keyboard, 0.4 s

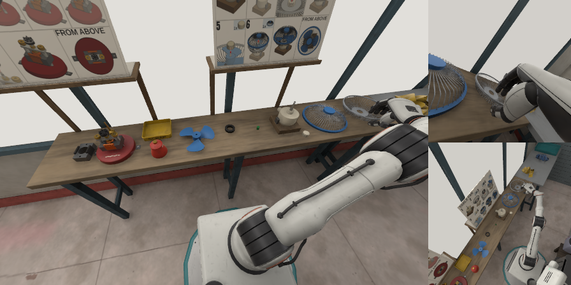R 815 525 599, 17 84 51, 28 -54 79, 40, tips 21 36 177, 30 98 178, 6 98 178, -18 98 173, -39 100 155. Base. Camera 1369, 0 77 63, 100 0 0

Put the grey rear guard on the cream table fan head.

> d5 f24 w15 x12 thumb 0 4 0 index 0 -3 0 middle 0 -4 0 ring 0 -6 0 little 0 -6 0
